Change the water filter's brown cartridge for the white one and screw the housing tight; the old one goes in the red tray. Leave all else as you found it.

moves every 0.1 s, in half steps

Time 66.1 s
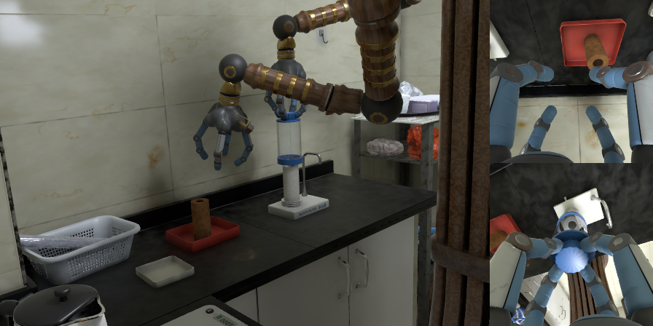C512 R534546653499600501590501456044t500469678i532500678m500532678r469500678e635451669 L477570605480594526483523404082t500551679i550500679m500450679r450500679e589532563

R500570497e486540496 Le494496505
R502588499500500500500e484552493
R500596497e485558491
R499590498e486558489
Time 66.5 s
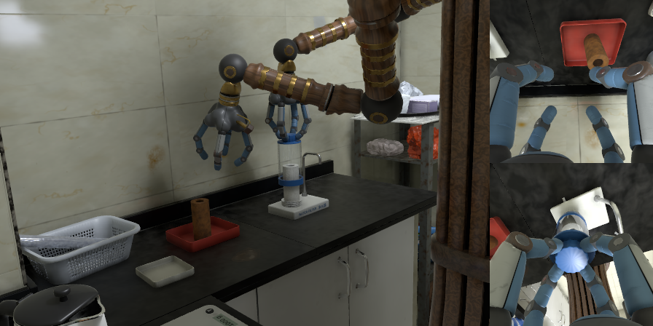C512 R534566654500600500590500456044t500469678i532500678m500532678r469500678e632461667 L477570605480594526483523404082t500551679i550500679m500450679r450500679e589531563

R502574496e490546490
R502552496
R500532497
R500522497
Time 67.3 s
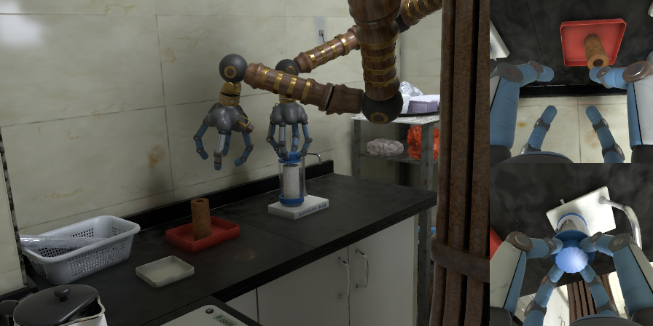C512 R534580654500600500590501456044t500469678i532500678m500532678r469500678e630471665 L477570605480594526483523404082t500551679i550500679m500450679r450500679e589531563

hold
R500504497500528500500
R500504497500556500500
R500504497500576500500e511546491
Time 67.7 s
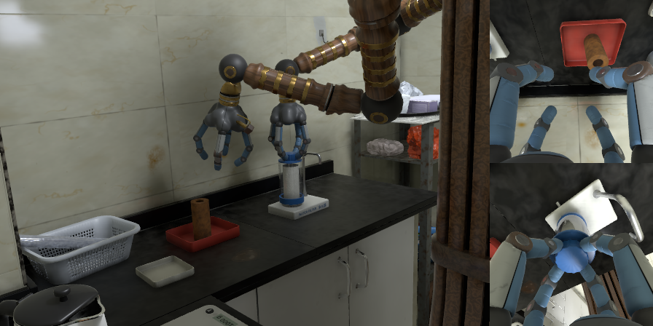C512 R534580654500600500575500433044t500469678i532500678m501532678r469501677e631473665 L477570605480594526483523404082t500551679i550500679m500450679r450500679e589531563

R500504497500590500500
R500502497500596500500
R502502496500596500500
R501502494500596500500e504528492
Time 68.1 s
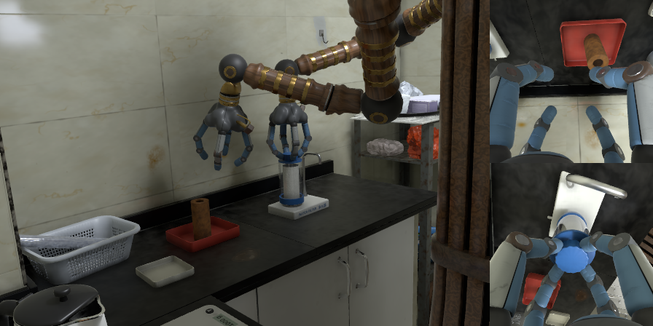C512 R534580654500600500513500401044t500468678i532499678m501532678r469501677e634481663 L477570605480594526483523404082t500551679i550500679m500450679r450500679e589531563

R501502494498596501500
R501502494498596501500e501526492
R501502494500596500500t500517492i468504482m500470483r529501484
R501502494500596500500
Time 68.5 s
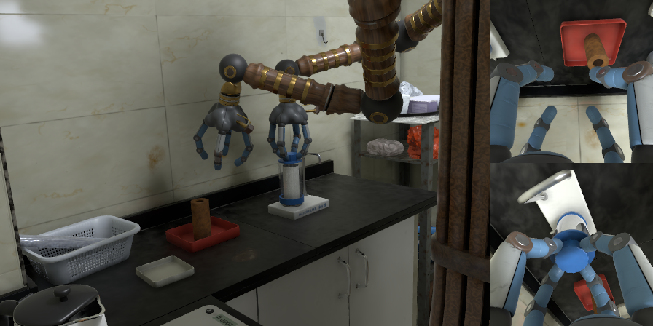C512 R534580654500600500444500417044t500468678i532499678m501532678r469501678e635486662 L477570605480594526483523404082t500551679i550500679m500450679r450500679e589531563

R501502494498598501500e501532489
R501502494498600501500
R501502494500600500500e501532486
R498502494498600501500
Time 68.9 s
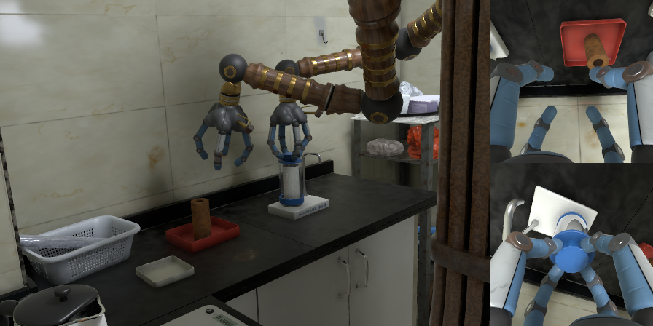C512 R534581654500600500402500478044t500468678i532500678m501532678r469501678e637493660 L477570605480594526483523404082t500551679i550500679m500450679r450500679e589531563

R498502494498602501500e500534484
R499502493498602501500
R498502494498600501500
R498500494500600500500e499536480
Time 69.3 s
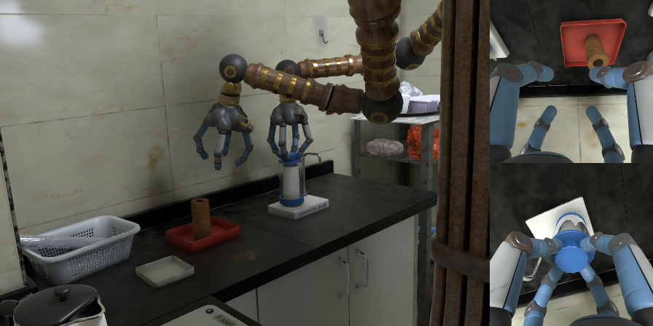C512 R534581654500600500414500551044t500468678i532500678m501532678r469501678e638501656 L477570605480594526483523404082t500551679i550500679m500450679r450500679e589531563

R498500494500600500500
R498500494498594501500e498534478
R498500494500588503500e498528481
R498500494501588502500e496518488
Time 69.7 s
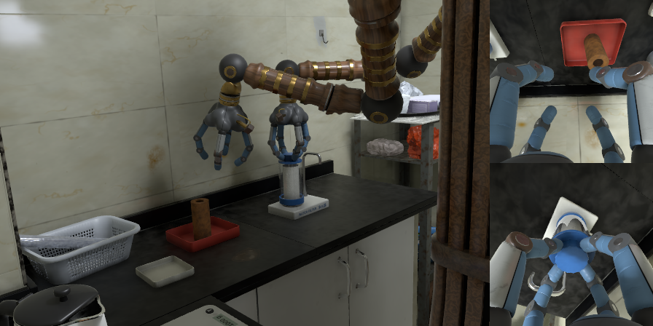C512 R534581654499600500468500595044t500469678i532500678m501532678r469501678e638507652 L477570605480594526483523404082t500551679i550500679m500450679r450500679e589531563

R498500494500594500500
R496500495500598500500e494532477
R497500497501602502500
R499500496501602502500t500512494i477503488m500478489r521500489e496534473
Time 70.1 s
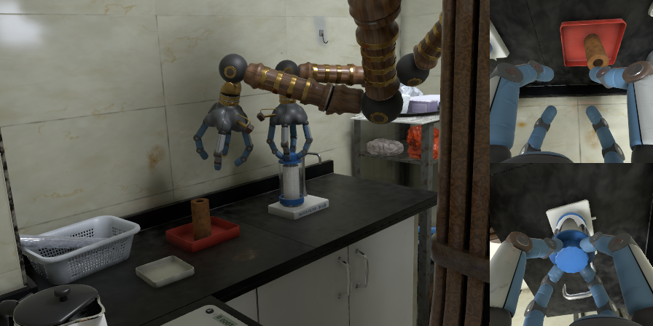C512 R534581654500600500540500591044t500469678i532500678m501532678r469501678e638514647 L477570605480594526483523404082t500551679i550500679m500450679r450500679e589531563

R497500497500588500500t500504498i493501497m500493497r507500497
R497500497500566500500t500499500i501500500m500501500r499500500
R499500496501536502500t500499500i501500500m500501500r499500500
R499500496501512502500t500498500i502500500m500501500r499500500
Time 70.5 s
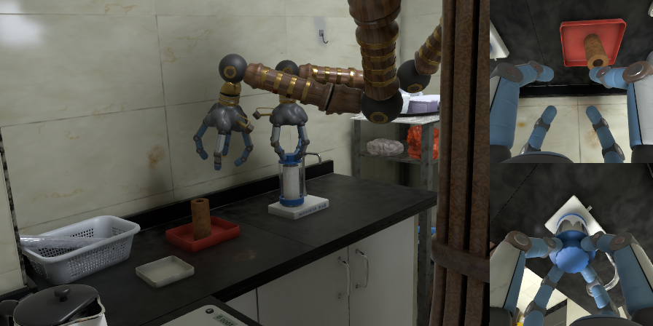C512 R534581654500600500573500568048t500467678i535500679m501535678r467501678e637519643 L477570605480594526483523404082t500551679i550500679m500450679r450500679e589531563

Rt500497500i502500500m500501500r498499500
Rt500494500i506500500m499505500r494499500
Rm499506500r493499500
Rt500496500m499506500
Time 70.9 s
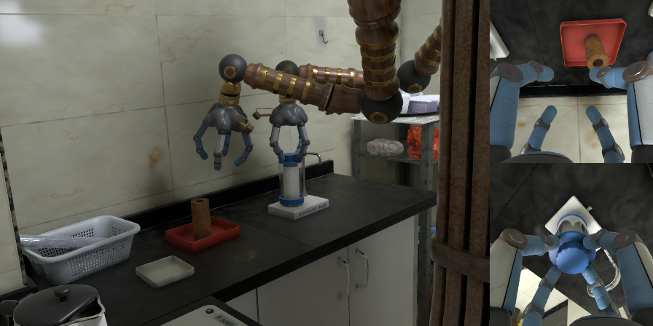C512 R534581654499600500573500568057t500462678i539500679m500538678r462501678e637520643 L477570605480594526483523404082t500551679i550500679m500450679r450500679e589531563

R503494500500496500500t500498501m500502501r497499501
R503494500500484500500
R502494499500450500500e501474523
R502496499500416500500
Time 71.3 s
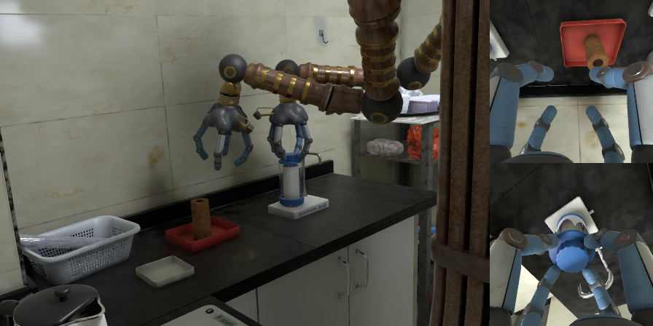C512 R534580654499600500552500585061t500460679i541500679m500541679r459500679e638517645 L477570605480594526483523404082t500551679i550500679m500450679r450500679e589531563

R503498500500402500500e501460530
R502500499500400500500
R500498497500400500500e497458528
R499498496500400500500
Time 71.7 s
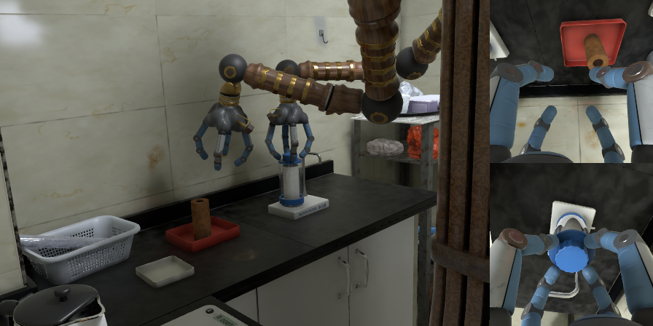C512 R534581654500600500478500598061t500460679i541500679m500541679r459500679e639509651 L477570605480594526483523404082t500551679i550500679m500450679r450500679e589531563

R500498497500398500500e495462522
R500498497500398500500
R502498499500402500500e492462519
R500498497500404500500
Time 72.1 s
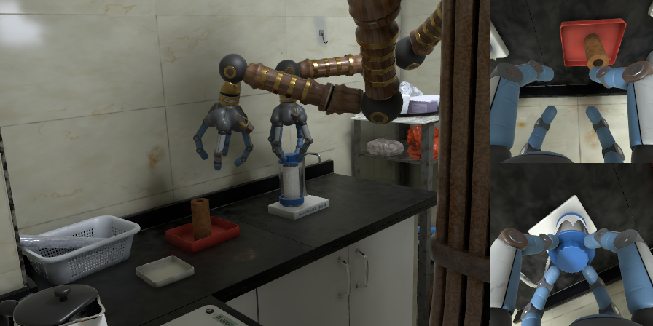C512 R534581654499600500422499563061t500460679i541500679m500541679r459500679e638501656 L477570605480594526483523404082t500551679i550500679m500450679r450500679e589531563

R500498497500404500500e490466516
R500498497500404500500
R499498498500404500500e490468513
R500498497500404500500
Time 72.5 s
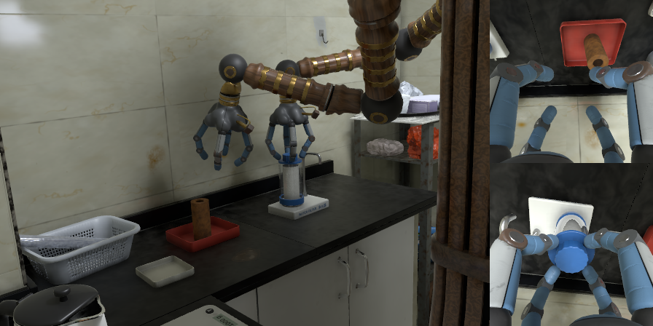C512 R534581654499600500400499494061t500460679i541500679m500541679r459500679e637493660 L477570605480594526483523404082t500551679i550500679m500450679r450500679e589531563

R500498497500404500500e488470510
R500498497500404500500
R500498497500404500500
R500498497502404499500e488472507
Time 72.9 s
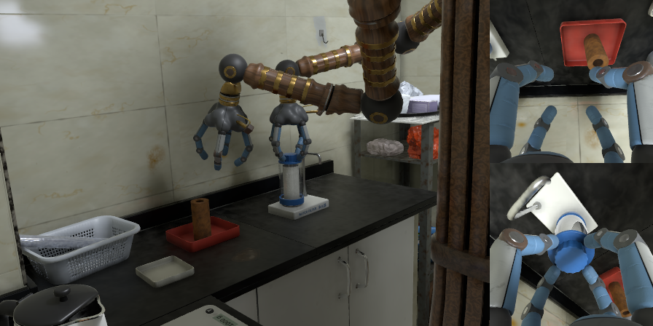C512 R534581654500600500437499422061t500460679i541500679m500541679r459500679e636487662 L477570605480594526483523404082t500551679i550500679m500450679r450500679e589531563

R500498497500404500500
R502498499500404500500e489474506
R500500497500406500500
R500498497501406502500e488478504
